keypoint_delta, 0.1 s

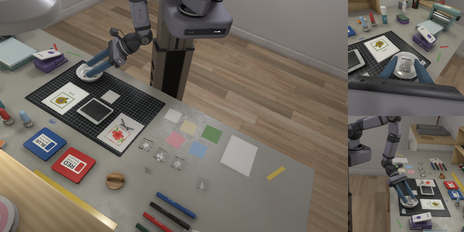R -270 651 754, -80 58 -16, -20 0 98, 59. Camera 696, 10 77 63, 99 -13 0

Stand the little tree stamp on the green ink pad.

R505464481506500490498500497
